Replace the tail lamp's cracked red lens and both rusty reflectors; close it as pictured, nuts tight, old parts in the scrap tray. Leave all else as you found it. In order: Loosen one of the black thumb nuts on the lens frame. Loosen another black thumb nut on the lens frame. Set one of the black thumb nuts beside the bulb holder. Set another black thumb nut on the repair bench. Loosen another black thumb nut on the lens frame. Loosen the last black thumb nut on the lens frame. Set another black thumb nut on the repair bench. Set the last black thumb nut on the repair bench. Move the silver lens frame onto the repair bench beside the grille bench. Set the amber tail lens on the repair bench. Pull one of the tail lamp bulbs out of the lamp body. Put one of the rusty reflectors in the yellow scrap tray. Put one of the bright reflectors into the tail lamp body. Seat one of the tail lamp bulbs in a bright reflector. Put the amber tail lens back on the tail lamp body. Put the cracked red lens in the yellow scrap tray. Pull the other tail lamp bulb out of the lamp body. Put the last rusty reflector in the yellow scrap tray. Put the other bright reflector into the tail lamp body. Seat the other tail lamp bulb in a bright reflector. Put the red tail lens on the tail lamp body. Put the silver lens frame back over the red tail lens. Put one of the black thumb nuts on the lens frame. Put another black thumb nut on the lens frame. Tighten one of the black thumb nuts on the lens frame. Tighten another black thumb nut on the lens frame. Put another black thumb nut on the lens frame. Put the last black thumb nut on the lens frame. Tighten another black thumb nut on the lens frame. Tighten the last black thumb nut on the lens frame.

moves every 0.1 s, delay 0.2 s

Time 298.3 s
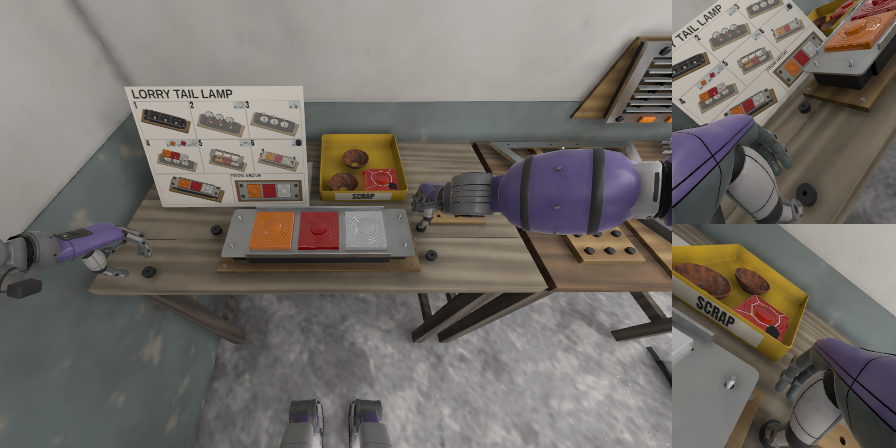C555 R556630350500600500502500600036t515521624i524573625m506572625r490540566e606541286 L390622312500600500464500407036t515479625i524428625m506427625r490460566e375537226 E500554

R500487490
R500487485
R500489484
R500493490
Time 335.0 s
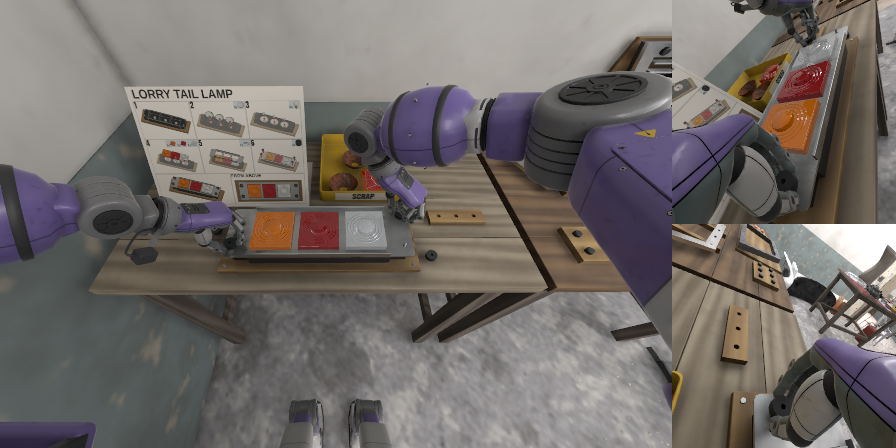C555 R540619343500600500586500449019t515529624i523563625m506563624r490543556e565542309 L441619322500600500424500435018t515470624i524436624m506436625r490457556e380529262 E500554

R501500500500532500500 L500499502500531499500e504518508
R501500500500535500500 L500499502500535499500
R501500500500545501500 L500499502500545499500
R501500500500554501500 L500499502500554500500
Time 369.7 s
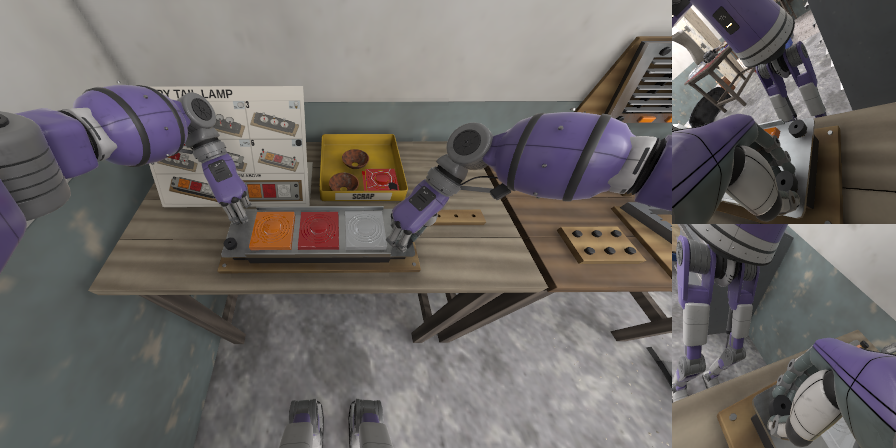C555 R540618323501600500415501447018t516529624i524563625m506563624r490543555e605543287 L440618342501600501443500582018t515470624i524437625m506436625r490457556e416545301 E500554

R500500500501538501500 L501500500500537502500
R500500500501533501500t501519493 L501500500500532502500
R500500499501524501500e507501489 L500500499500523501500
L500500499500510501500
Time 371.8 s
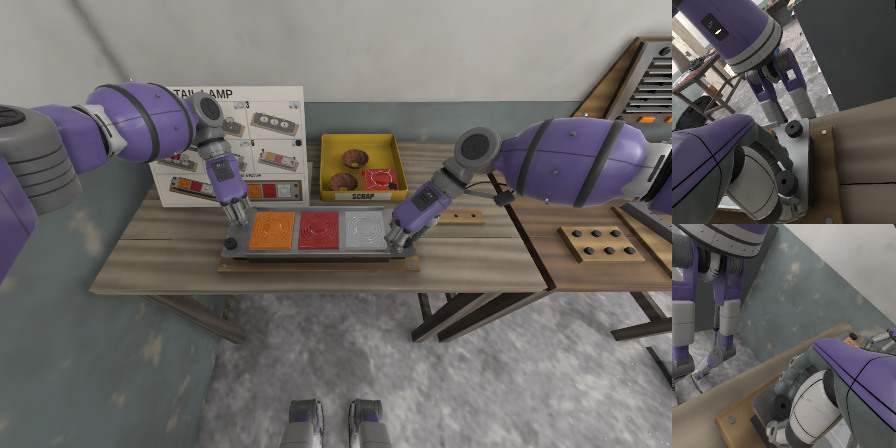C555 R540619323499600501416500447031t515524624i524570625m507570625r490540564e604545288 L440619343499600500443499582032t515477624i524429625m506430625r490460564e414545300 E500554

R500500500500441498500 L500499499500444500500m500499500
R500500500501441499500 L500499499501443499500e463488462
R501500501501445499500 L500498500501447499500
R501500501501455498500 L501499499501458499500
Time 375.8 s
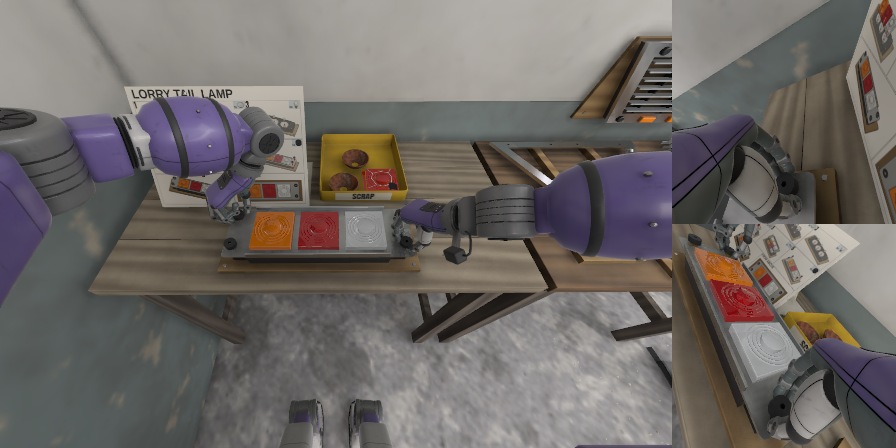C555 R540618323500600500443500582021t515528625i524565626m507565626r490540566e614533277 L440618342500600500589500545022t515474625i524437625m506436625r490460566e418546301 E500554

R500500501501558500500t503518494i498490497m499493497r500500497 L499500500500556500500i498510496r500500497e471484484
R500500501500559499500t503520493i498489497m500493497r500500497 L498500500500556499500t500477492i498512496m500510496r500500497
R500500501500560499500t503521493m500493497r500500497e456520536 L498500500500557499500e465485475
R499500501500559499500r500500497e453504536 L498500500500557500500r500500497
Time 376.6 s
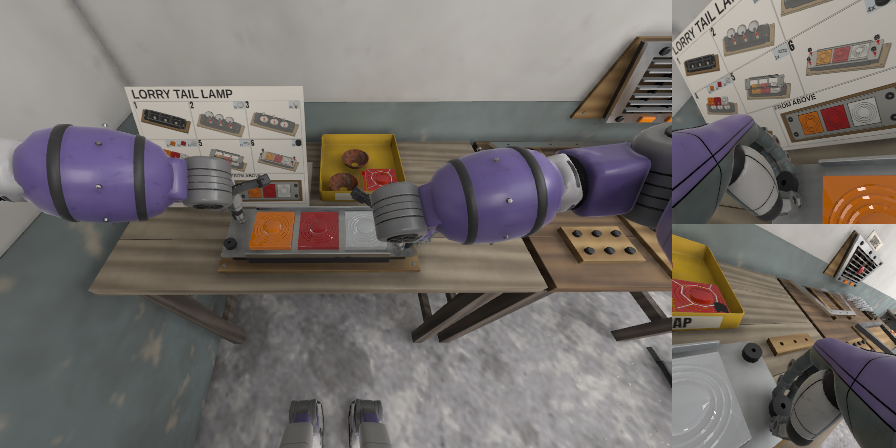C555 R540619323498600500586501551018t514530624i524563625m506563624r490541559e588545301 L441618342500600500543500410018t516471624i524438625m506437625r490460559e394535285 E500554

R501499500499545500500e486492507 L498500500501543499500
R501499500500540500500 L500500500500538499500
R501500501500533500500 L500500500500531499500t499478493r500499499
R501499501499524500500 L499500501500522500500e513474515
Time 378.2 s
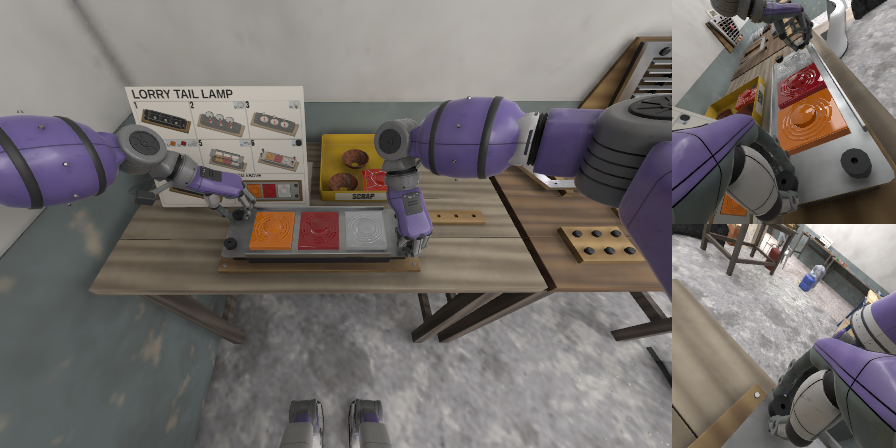C555 R540619323500600500520500402019t515529624i523563625m506562624r489543556e582544304 L441619342500600500402500480018t516470624i523437625m505437625r490457556e391540279 E500554

R501500500500560501500 L500500501500558500500e546507537
R501500500500559501500 L500500500500557500500
R501500500500559501500 L500500500500557501500
R501500500501560501500 L500500500500557502500e539498522
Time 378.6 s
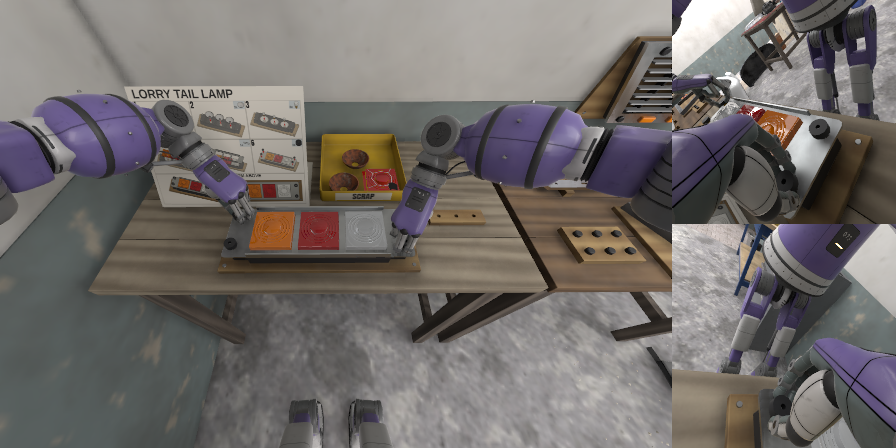C555 R540619323501600500448501414018t515529624i523563625m506563624r489543556e597546294 L440619342501600500413500550018t515470624i525437625m507436625r490457556e406544294 E500554

R501500500501556501500 L501500500500554502500
R501500500501547502500 L500499500500545501500
R500500500501540501500 L500500500500538501500t501478493m499511496
R500500500501535501500 L500500499500533501500e507492504
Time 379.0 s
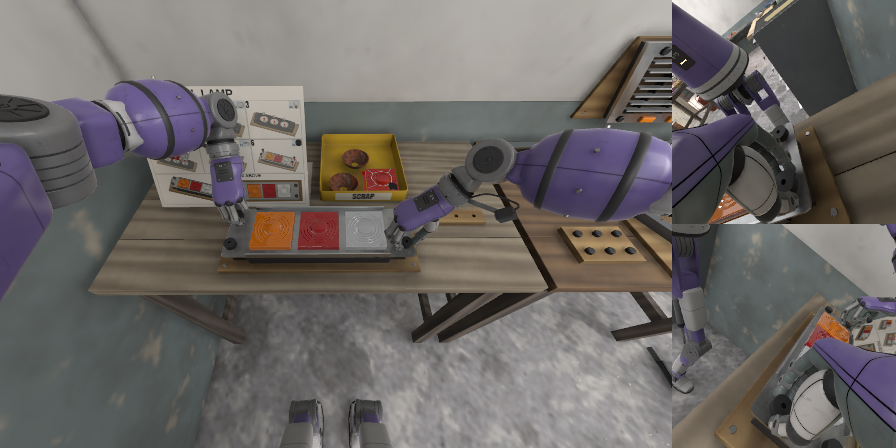C555 R540619323502600500400502494018t515530624i523564625m506563624r489543556e611543280 L440619342501600501489499599018t514470624i525438625m507436625r490457556e422544304 E500554

R500499500501525502500 L500499499500524501500
R499499500500511501500t503520493i498487496 L500500500500512501500
R499499500500503500500 L500500500
Rt503517495i498489497m500495498 L500500499500500501500
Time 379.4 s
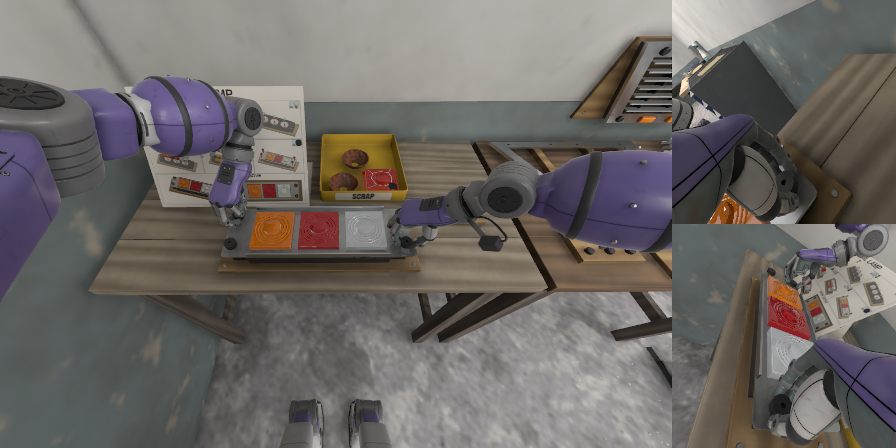C555 R540619323500600500410500543018t516530624i523564625m506563625r489543556e616541273 L440619342501600500536499593018t514471624i525438625m506436625r490457556e425541305 E500554

Rt503519494i498488496m500494498 Lt501484495i498507498m500507497
Rt502513496i499491497m500496499 Lt501485496
R500500500500499500500t501506499i500496499m500498500 L500500500500499500500t500493498i499503499m500503499
R500500500500498500500t500501500i500501500m500500499 L500500500500498500500t500499500i501500500m499500500
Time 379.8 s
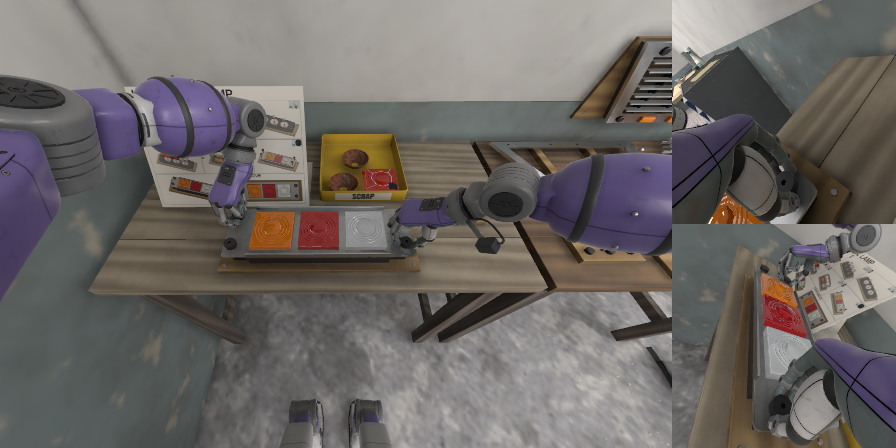C555 R540619323500600500411500546019t515530624i523564625m506563625r489543556e616541273 L440619342500600500539500592018t514471624i524438625m507436625r490457556e425541305 E500554

R500499500500496500500t500499500m500501500 L500500500500496500500t500501500i500499500m500499500
R500500500500494500500i500502500m500502500 L500500500500495500500t500501500i500499500m500499500
R500500500500490500500t500499499i500502500m500502500 L500500500500491500500t500502500i500498500m500498500
R500500500500485500500t500498500i500503500m500504500 L500500500500484500500t500503500i500497500m500497500
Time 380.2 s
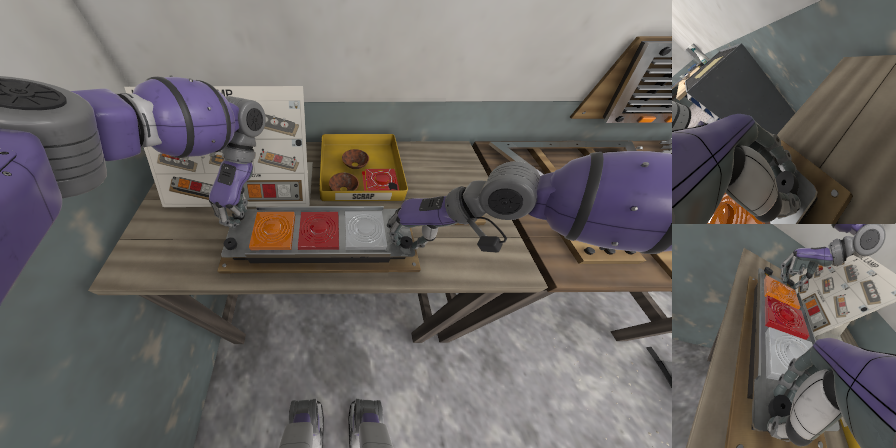C555 R540619323500600500409500542022t515528624i523565626m506565625r489543556e616541273 L440619342500600500535500594022t514473625i525436625m506435625r490457556e425541305 E500554

R500500500500475500500t500495500i500504500m500505500r500498504 L500500500500475500500t500504500i500494500m500495500r500501504
R500501500500464500500r501497506e489513514 L499500500500465500500t501503500i499495500m500496500r500501505
R500500501500456500500t500497500r501498507 L499500500500458500500r500500506e486504494
R499500500500450500500r501499506 L499500500500452500500r500501506
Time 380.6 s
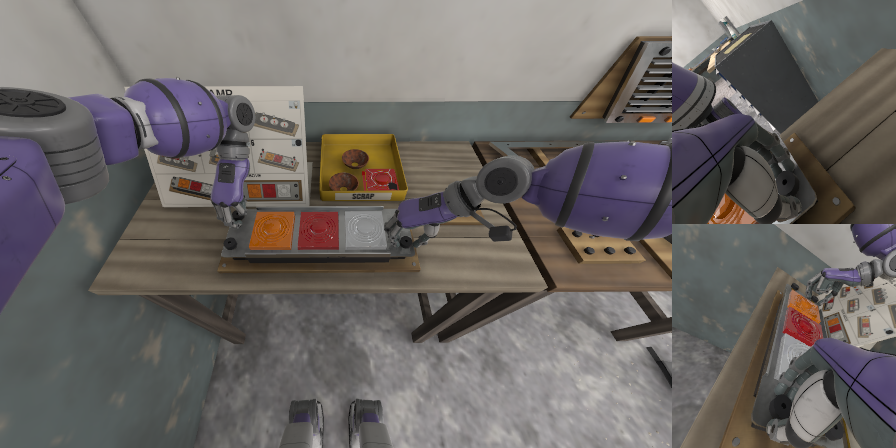C555 R540619323500600500402500520028t515526624i524568626m506568625r489543557e614542276 L441618342500600500512500599028t514476625i525433625m506432625r490458556e424543305 E500554

R499499501500445500500r500500504 L499499501500447500500r500501505e467500483
R500501500500441500500 L499500500500444499500
R500500500500440499500 L499500500500443499500r500501502e455496470
R500499500501442498500 L499499499500444499500
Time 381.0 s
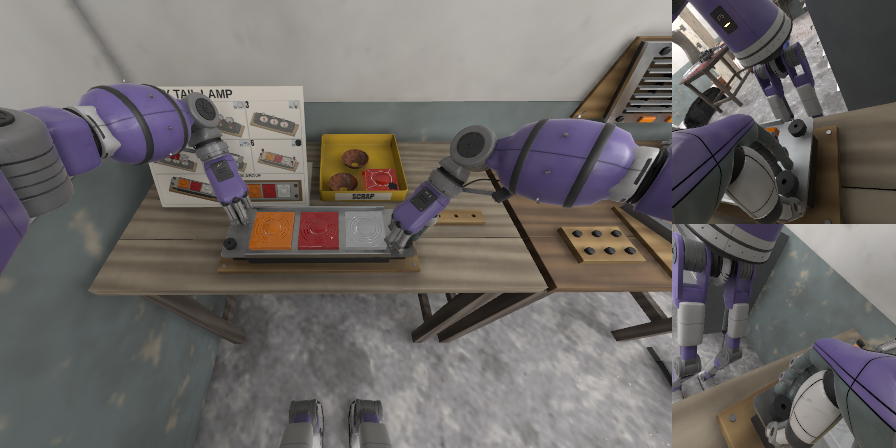C555 R540618323499600500421499439032t515523624i524570626m506571625r490540565e604547287 L440618342499600500436499577032t515477625i524430625m506429625r490459565e415544300 E500554

R500500501501441499500e460492528 L500499499500443500500
R501501501500442499500 L500500499500444499500e463489463
R501500501501444498500 L500499500501446499500
R501500501501454498500 L501499499501456499500
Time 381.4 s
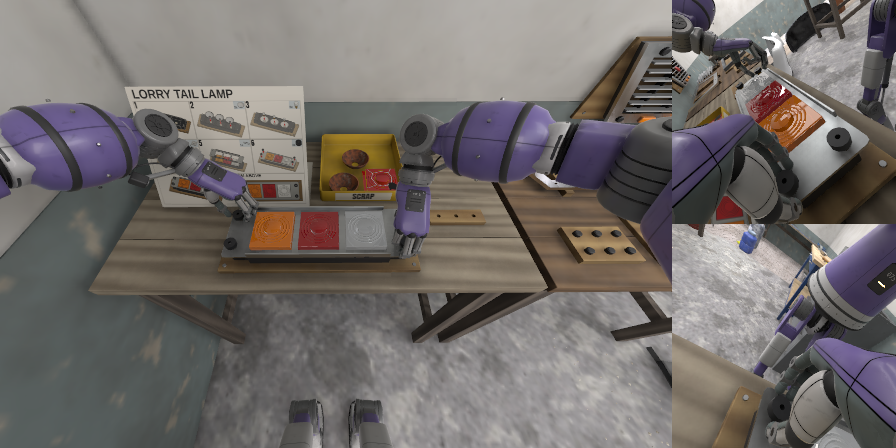C555 R540619323498600500496500400033t515523624i524570626m506571625r490540566e588546300 L440619342499600499400499503032t515477625i524430625m506429625r490460566e396542286 E500554

R501499501501466498500 L501499499501468499500
R501500501501472499500 L501500500501474500500e495484493
R501501501501473499500e491489504 L501500500501475500500
R501500500501475499500 L501499500500476500500e500483500
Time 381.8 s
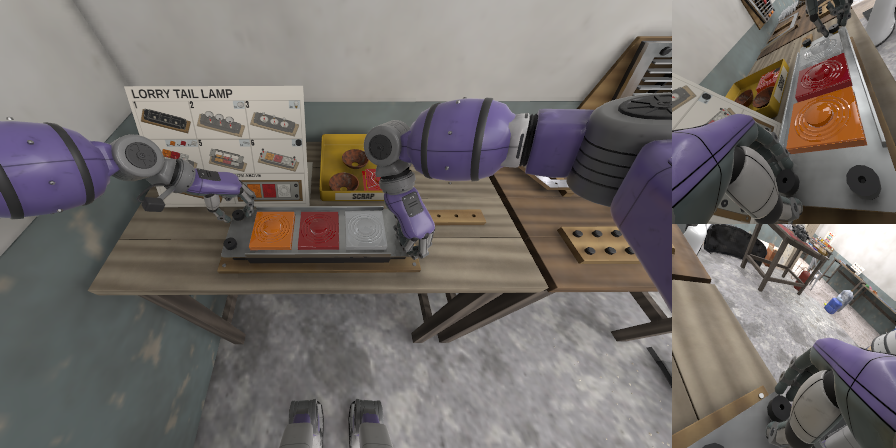C555 R540618323499600499556500417033t515523624i524570626m506571625r490540566e579544305 L440619342500600499417499445032t515477625i524430625m506429625r490460566e387537275 E500554

R500500500500477500500 L501500499499477500500e498495497
R500500500500478500500 L501500499500478500500
R500499501500478500500 L500500500501478500500
R500500500500478500500 L499501500500478500500
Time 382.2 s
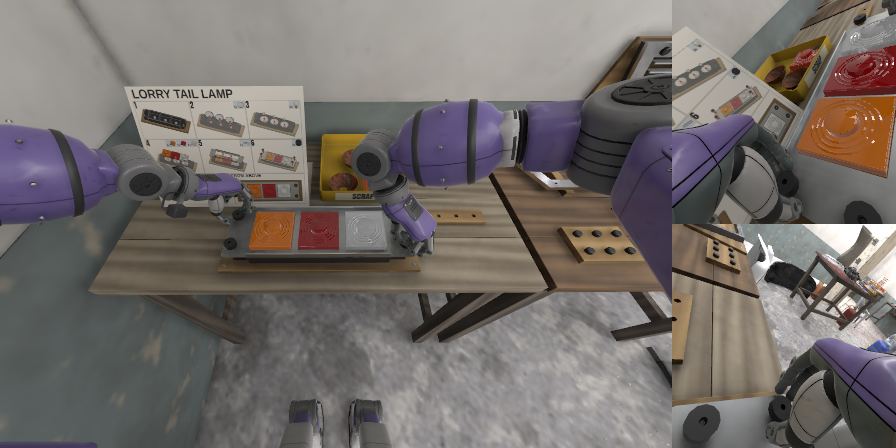C555 R540619323500600500582500443033t515523624i524570626m506571625r490540566e576541306 L440619342500600499440499420032t515477625i524430625m506429625r490460566e387531274 E500554

R500500500500474500500 L499500501500475500500
R500500500500463500500 L500500501500464500500
R500500500501455500500e504485500 L500500501500455500500
R500500500501450500500 L500499501501450500500
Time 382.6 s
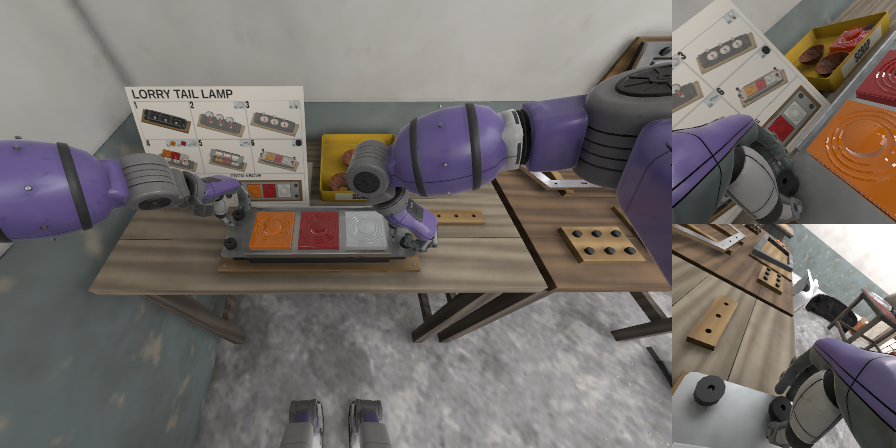C555 R540619323500600499598500479033t515523624i524570626m506571625r490540566e576538307 L440619342500600499474499403032t515477625i524430625m506429625r490460566e385536272 E500554

R501500500500445500500 L501500500500446501500e524512531
R501500500500443500500 L501500500500444501500
R500501499500441500500e538496480 L501500500500442501500e536512536
R499501499500442500500e552510469 L501501499499444501500
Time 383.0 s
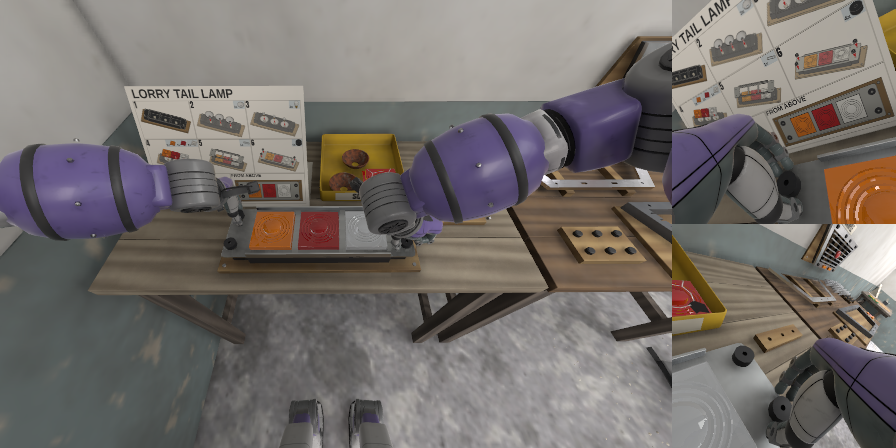C555 R540618323500600500583500555033t515523624i524570626m506571625r490540566e580532306 L440618342501600500549500413032t515477625i524430625m506429625r490460566e391542280 E500554

R500500500500443501500e561518455 L501500500499444501500
R501500500500442501500e562522444 L501501499498443501500
R502500500501442501500e549512447 L501500499498443500500
R502500500501442501500 L501501499499444500500e529504517
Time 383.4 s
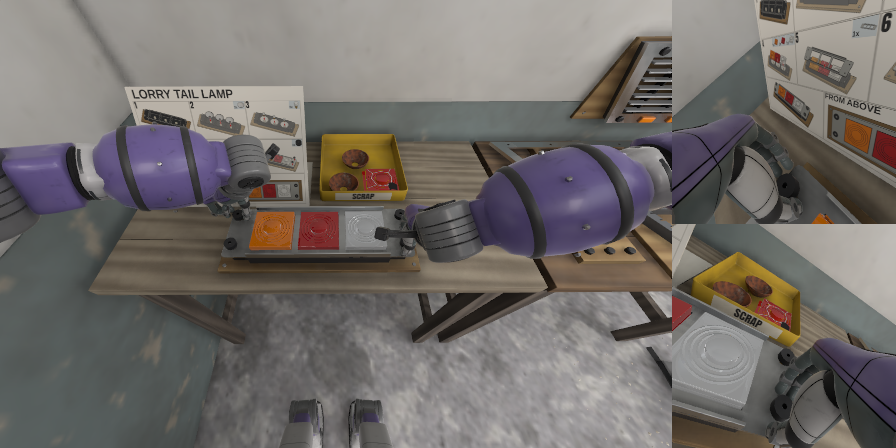C555 R540619323500600499511501599033t515523624i524570626m506571625r490540566e600533293 L440618343500600501598500480032t515477625i524430625m506429625r490460566e405548293 E500554

R501500501500443501500 L500501499499446500500e527489518
R501499503500465501500 L500499501499466501500
R501499504500488502500 L500500501500488500500e507495505
R501500501 L501501499500498500500
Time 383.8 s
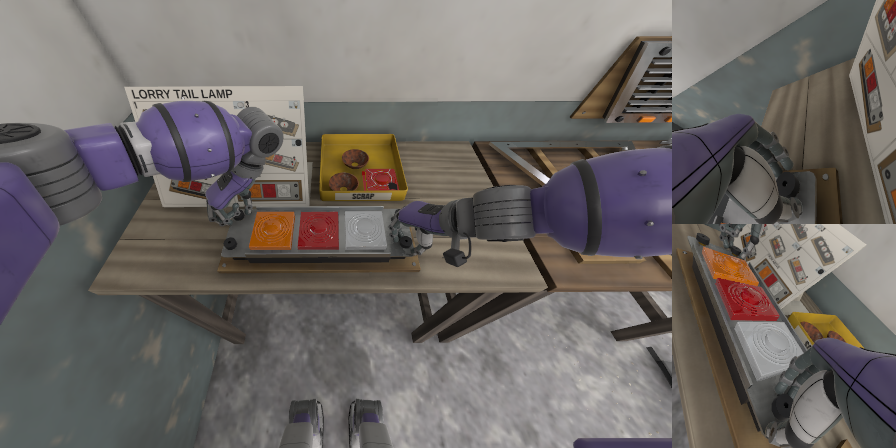C555 R540619323501600500434501575033t515523624i524570626m506571625r490540566e613530279 L440618342500600500583500556032t515477625i524430625m506429625r490460566e418549301 E500554

L500499500
R501500500500501500500
R500500501
hold
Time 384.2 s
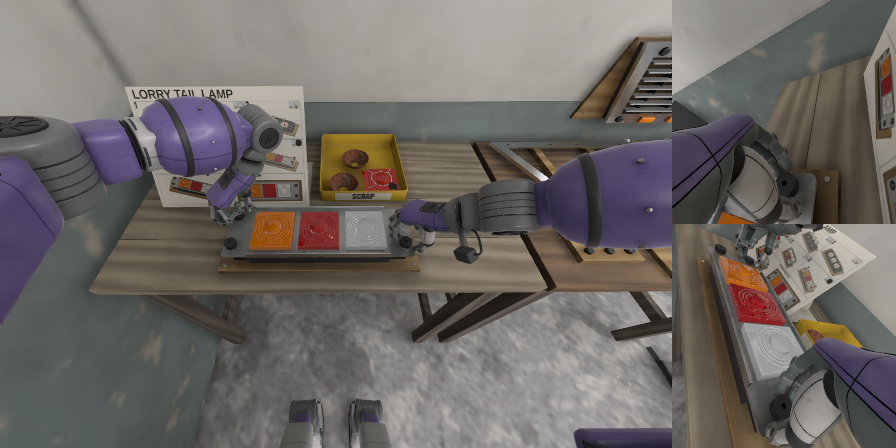C554 R540619323500600500430500572033t515523624i524570626m506571625r490540566e613528279 L440619342500600500580500560032t515477625i524430625m506429625r490460566e420548302 E500554

Rt500502500i500497500m500499500 Lt500497500i500502500m500502500
R500500500500501500500t500504500i500495500m500496500e503506497 L500500500500501500500t500494500i500505500m500505500
R500500500500503500500t500504500i500495500e504508496 L500500500500502500500m500505500e499495501
R501500500500504500500t500504500i500494500m500496500e503507496 L500500500500504500500t500494500i500505500m500505500e499492501
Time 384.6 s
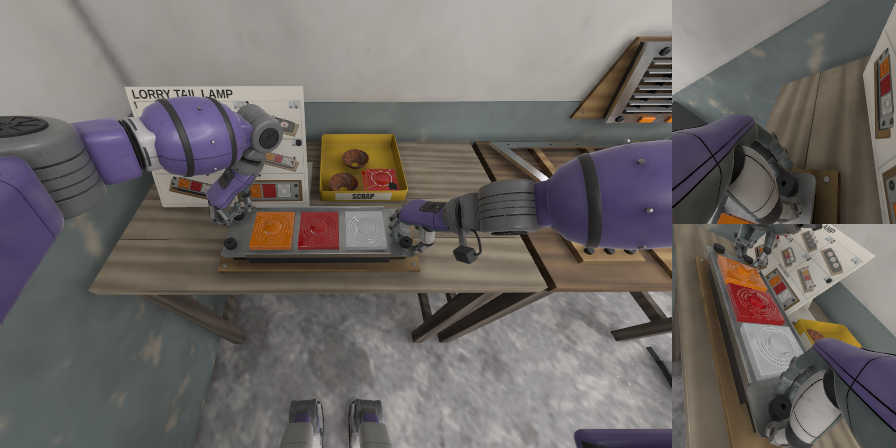C555 R540619323500600500430500572031t515524624i524569626m506570625r490540566e613528279 L440619342500600500580500560030t515476625i524431625m506430625r490460566e420548302 E500554

R500499500500506500500t500504500m500496500 L500499500500506500500t500499500m500502500e499492500
R500500500500512500500i500499499m500496500 L500500499500512500500t501493498i499502499m500502499r500500499
R500500500500519500500t500502500i500497499m501500500 L499500500500519500500t501485495i499505498m500506497r500500497
R500501500500533500500t501511497i499493498m500497498r500500498 L500500500500533500500t501476492i498509497m499509496
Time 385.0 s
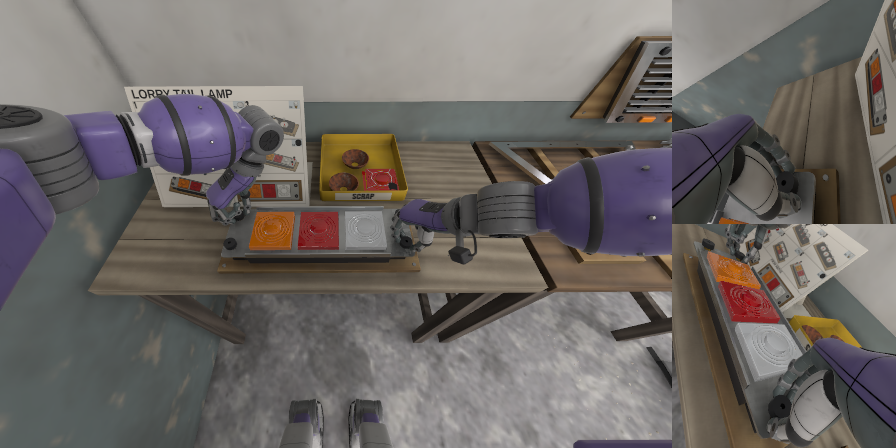C555 R540618323500600500437500578022t515527624i524564626m506565625r490540566e614531277 L440618342500600500585500553022t515473625i524436625m506435625r490460566e419546302 E500554

R500501500500549500500t502515495i498490497m500495497r500500497e486522517 L499500500500547500500r500500497e480486492
R500500500500557500500t503516495i498490497m500494497 L498500500500554500500i499509498m500509497r500500497
R500500501501560499500t503517495i498489497m500493498r500500497 L498500499500557500500
R500500501500558499500t503519494i498488497r500500497 L498499500500556500500r500500497
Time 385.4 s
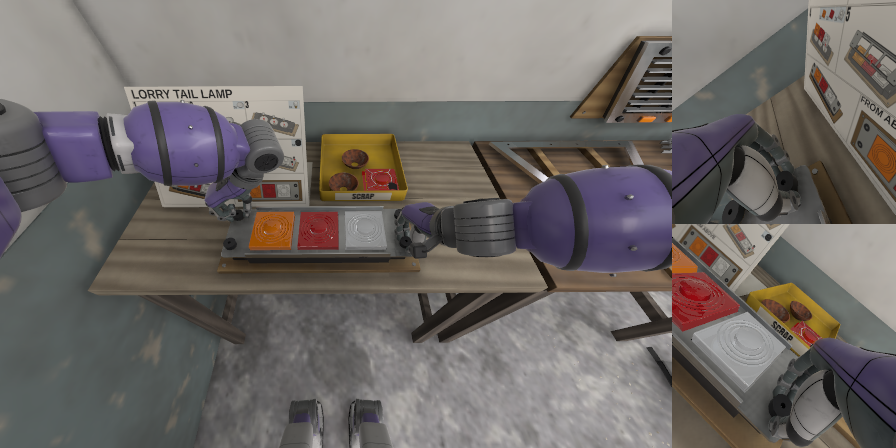C555 R540619323499600499490501599019t514530624i524564625m506564624r490540563e612539280 L440619343500600500600500499018t516470624i523437625m505437624r490460563e414542300 E500554

R500500501500559499500t503521493i498488496m499493498e456516534 L498500500500557500500t499478492r500500497
R500500500499560499500r500500497e452498536 L499500500500558499500
R500500500499558499500e453481534 L498500500500556499500r500499498
R500500500499558498500e456472529 L498500500501557499500
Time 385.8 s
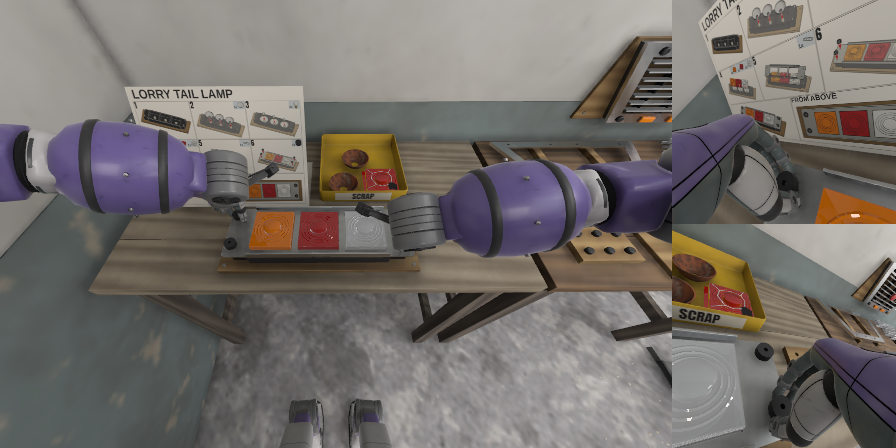C555 R540619323499600500562501578018t515529624i524562625m506563624r490540561e596548294 L441619342500600500573500431018t517471624i524438625m506437625r490460559e401537291 E500554

R501500500499557499500r500501498e464474520 L499499500501556500500
R501499501499552499500e477484511 L499499500500550500500i498509497r500499499
R501499501499545500500 L499500500500543499500
R501500500500540500500t504521493r500501499 L500500500500538499500
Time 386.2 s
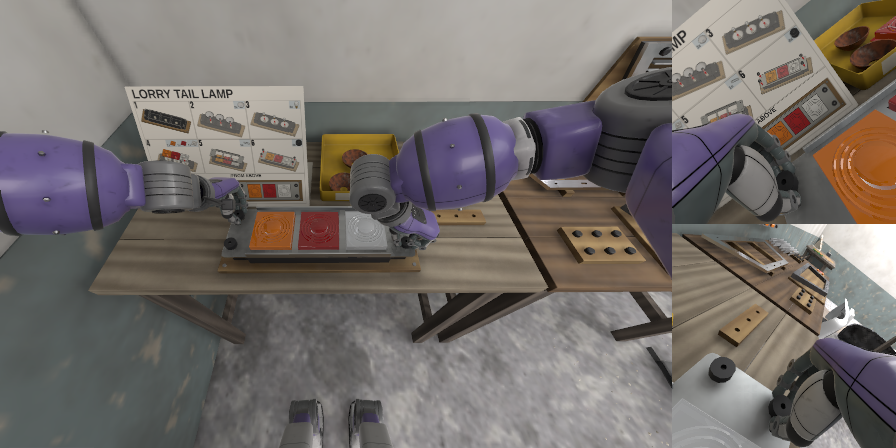C555 R540619323500600500600500493018t514529624i524562625m505563624r490541558e579539306 L441619342499600499488499401018t516470624i524437625m506436625r490459557e389532277 E500554

R501500500500530500500 L499499501500529499500t499480493r500499499e511477512
R501500500500520500500 L498499501500519499500e507488507
R501499500500515500500 L499499501501514500500e502499502
R501499500500515500500 L499500502501514501500
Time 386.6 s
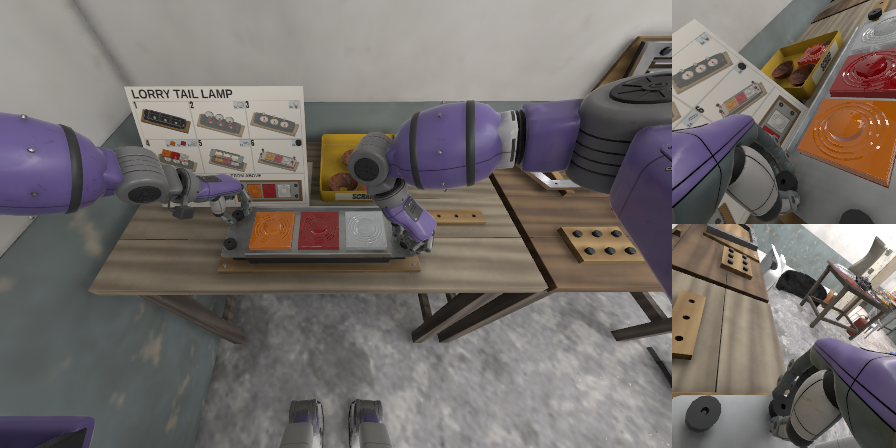C555 R540619323500600500583500445018t514529624i524562625m505563624r490542556e576540306 L441619342500600499442499419018t515470624i523437625m506436625r490458556e390523278 E500554

R501500500500515501500 L500499502500515500500
R501500500500515501500t505521492r500501499 L500499502500515500500
R501500500499515500500 L499499501500514500500e494523493
R501500500499518500500 L499499501500517500500
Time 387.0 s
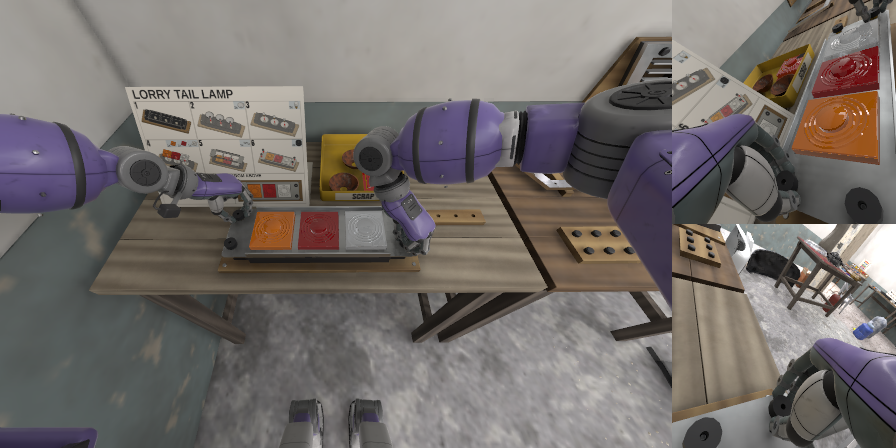C555 R540619323500600500569500427018t514529624i524562625m505563624r490542556e577542306 L441619342500600500426500433018t516470624i523437625m506436625r490457556e389527277 E500554

R501499500500528501500 L499499502500528500500
R501500500501539501500 L499499502500538500500
R501500500500547500500e520502491 L499499501500545499500
R501500500500554500500 L500499501500552499500
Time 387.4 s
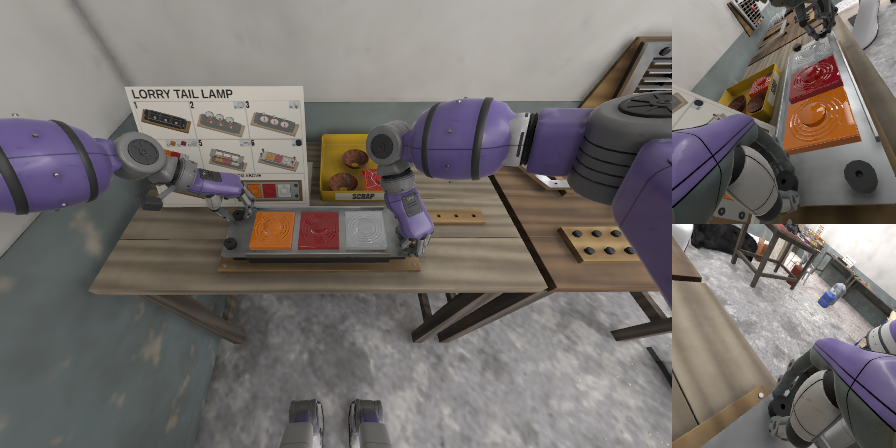C555 R540619323500600500539500408018t515529623i524562625m505562624r490543555e579544305 L440619342499600499407499462018t516470624i523436625m506436625r490457556e388536276 E500554

R501500500500558501500 L500499501500556500500
R501499500501560501500 L500499501501558500500e544508538
R501499500501559501500e541504468 L500500501500557500500
R501500500500559501500 L501500501500557501500t498480494m499510496
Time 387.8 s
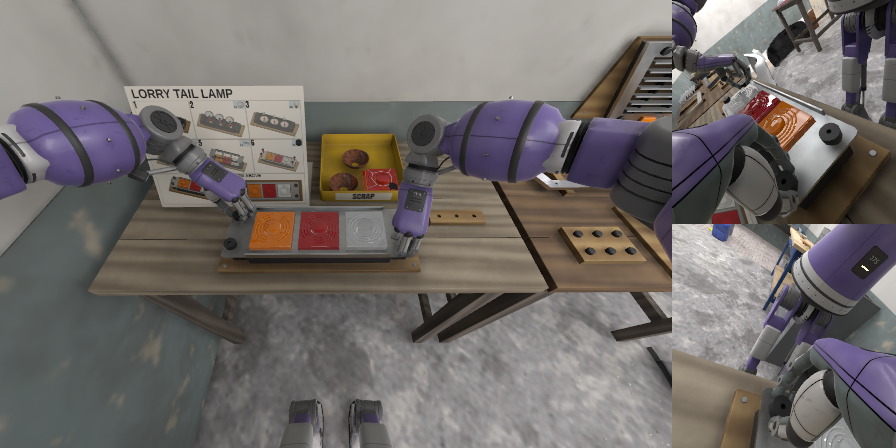C555 R540619323501600500460500408018t515529623i524562625m505562624r490543555e590545299 L440619342500600500408500538018t516470624i523437625m506436625r490457556e399543288 E500554

R501500500500559501500 L501500500500557501500
R501500500501559501500 L501500500500556501500e535496519
R501499500501553501500 L501500500500551502500
R501499500501543501500t505521493i497488496 L501499500500542502500
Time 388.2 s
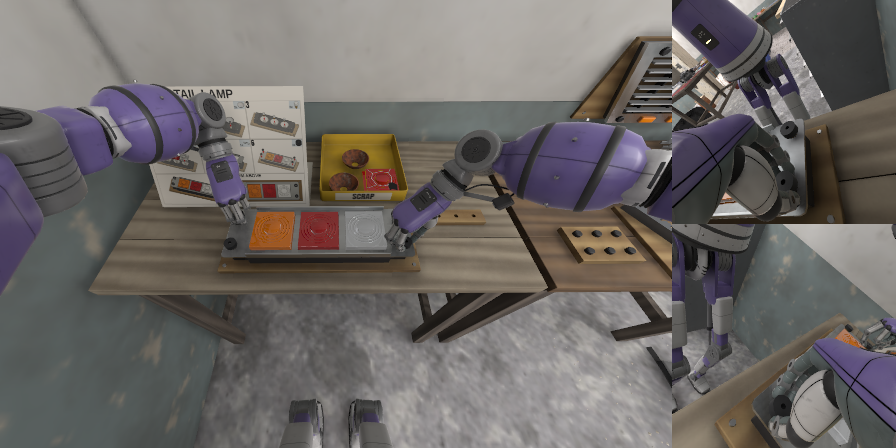C555 R540619323501600499404501473018t514529623i524562625m505563624r490543555e606546285 L440619342502600500468500595018t515470624i523437625m506436625r490457556e417545301 E500554

R501500500501536501500 L501500499500535501500
R500499500501531501500 L501500499500530501500e505492502
R500499500501519501500 L501500499500519501500
R500499500501507500500
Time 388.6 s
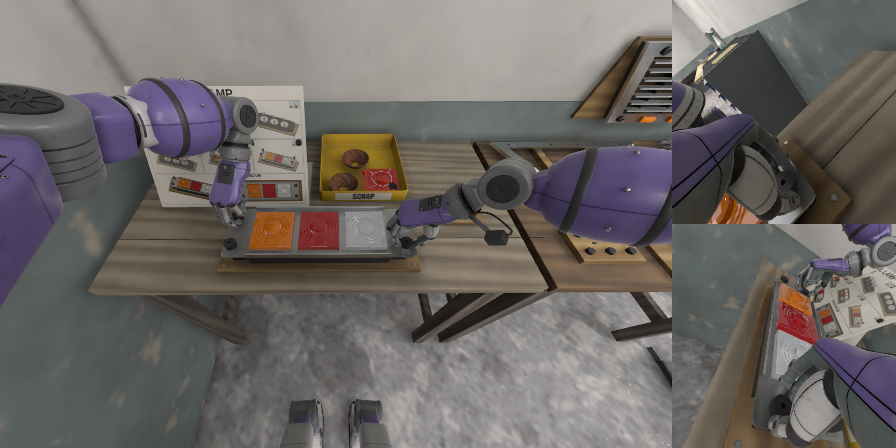C555 R540619323500600499406501535018t515530623i524563625m505563624r490543555e615542274 L440619342501600500528500596018t515470624i523437625m505437625r490457556e424543305 E500554

Rt504517495i498488496m501495498
R500499500501500500500t503513496i499490497m501497498
hold
Rt503514496m500497499
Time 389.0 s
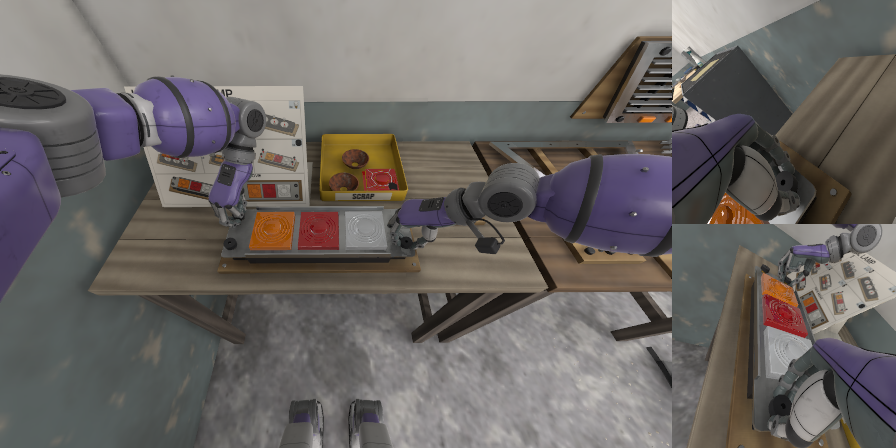C555 R540619323500600500411500545019t516529623i523563625m506563624r490543555e616542273 L440619342500600500538500592018t515470624i523437625m505436625r490457556e425541305 E500554

Ri498490497
hold
R500499499
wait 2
R500499499500499500500t501507498i499495498m500498499 Lt499489497i500505498m500505498
R500499499500498500500t500500499i500499500m500499500 L500500499500498500500t499500500i500501500m500501500
R500499499500496500500t500499500i500501500m500501500 L500500499500495500500t500501500i500499500m500499500
R499499499500493500500t500498500i500501500m500502500 L500500499500493501500t500501500i499498500m500498500
